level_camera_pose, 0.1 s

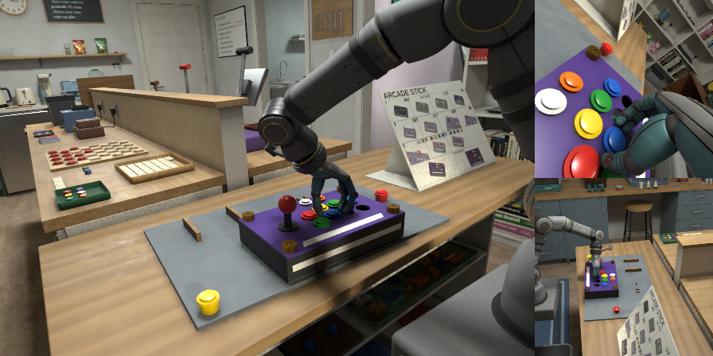R 110 279 618, 0 100 -1, 94 0 35, 38, tips 12 14 105, 20 64 106, 6 65 106. Base. Camera 358, -2 31 95, 100 6 0
R528570405500600499594500535038t500500500i500500500m500500500 B500500500

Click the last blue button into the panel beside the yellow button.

R528569405500600499594500535038t500499500m500500499
